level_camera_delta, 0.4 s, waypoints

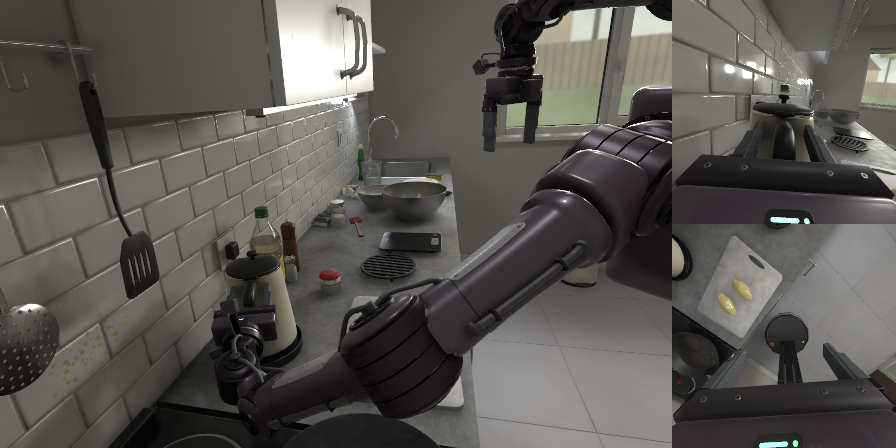R 337 126 786, 0 100 0, 86 0 51, 110. L -199 381 704, -9 -18 98, 100 0 9, 57. Camera 1483, -2 33 94, 100 7 0

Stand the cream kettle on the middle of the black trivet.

R501500499500500500500 L500501502500500500460
